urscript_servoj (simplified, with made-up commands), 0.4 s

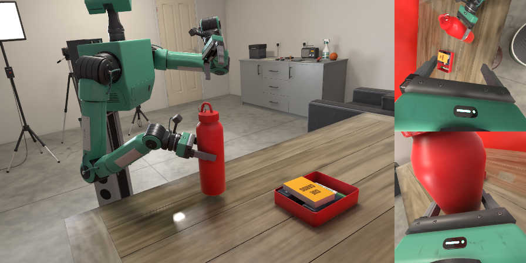R joints -9 8 19 128 -143 53 -22, 543 -353 189, 94 14 -32, 15 -99 0, 89. L joints 79 13 -57 106 -101 84 -53, 518 -117 438, 14 -61 -78, -59 58 -56, 110. Torso joints 656. Camera 748 -1230 576, -26 91 -32, 96 25 -9
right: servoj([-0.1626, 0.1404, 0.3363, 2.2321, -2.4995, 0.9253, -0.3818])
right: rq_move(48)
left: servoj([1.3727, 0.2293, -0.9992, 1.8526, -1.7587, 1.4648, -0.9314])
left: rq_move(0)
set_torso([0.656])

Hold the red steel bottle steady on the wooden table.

right: servoj([-0.1690, 0.1098, 0.1767, 2.2558, -2.4999, 0.9124, -0.4374])
right: rq_move(71)
left: servoj([1.5014, 0.0570, -1.1289, 1.6188, -1.7026, 1.6186, -1.1065])
